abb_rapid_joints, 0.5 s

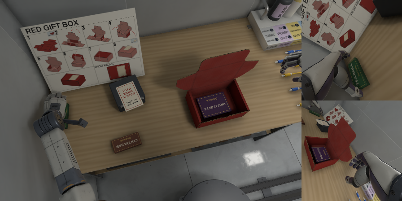R joints 55 72 -54 124 73 -51 13, 504 -222 228, 15 12 -98, 78 60 19, 36, tips 15 21 124, 21 72 125, 3 73 125, -12 73 122, -27 75 109. L joints 38 55 -28 53 64 -45 -34, 619 626 39, 5 28 -96, -99 17 0, 96, tips 15 18 119, 21 -115 118, 4 -118 117, -13 -120 114, -29 -117 93. Torso joints 677. Base. Camera 251 338 921, 36 -9 -93, -23 -97 0
T_ROB_R: MoveAbsJ [55.3,71.9,-53.9,123.7,73.5,-50.7,13.1], vmax, fine, tool0;
T_ROB_R: g_MoveTo 35.8;
T_ROB_R: Set_thumb [14.8,21.4,124.3];
T_ROB_R: Set_index [20.8,71.9,125.3];
T_ROB_R: Set_middle [3.5,72.6,125.5];
T_ROB_R: Set_ring [-12.3,73.4,121.9];
T_ROB_R: Set_little [-27.0,75.4,109.2];
T_ROB_L: MoveAbsJ [37.7,55.0,-27.9,53.0,64.4,-45.4,-33.8], vmax, fine, tool0;
T_ROB_L: g_MoveTo 96.0;
T_ROB_L: Set_thumb [15.0,18.1,118.8];
T_ROB_L: Set_index [21.2,-115.4,117.6];
T_ROB_L: Set_middle [4.0,-118.2,117.3];
T_ROB_L: Set_ring [-12.5,-120.2,113.6];
T_ROB_L: Set_little [-28.6,-116.9,92.5];
Set_torso [676.8];
Set_base [0.0,0.0,0.0];

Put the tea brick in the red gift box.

T_ROB_R: MoveAbsJ [55.3,71.8,-54.0,123.6,73.4,-50.8,13.1], vmax, fine, tool0;
T_ROB_R: g_MoveTo 35.7;
T_ROB_R: Set_thumb [15.0,21.6,124.7];
T_ROB_R: Set_index [21.3,72.1,125.4];
T_ROB_R: Set_middle [3.4,72.7,125.5];
T_ROB_R: Set_ring [-12.3,73.3,121.9];
T_ROB_R: Set_little [-27.1,75.2,109.2];
T_ROB_L: MoveAbsJ [36.9,53.8,-27.5,50.6,66.5,-43.4,-38.7], vmax, fine, tool0;
T_ROB_L: Set_thumb [14.9,25.6,114.6];
T_ROB_L: Set_index [21.2,-118.6,115.7];
T_ROB_L: Set_middle [4.0,-120.1,117.0];
T_ROB_L: Set_ring [-12.6,-120.2,113.7];
T_ROB_L: Set_little [-28.6,-116.8,92.6];
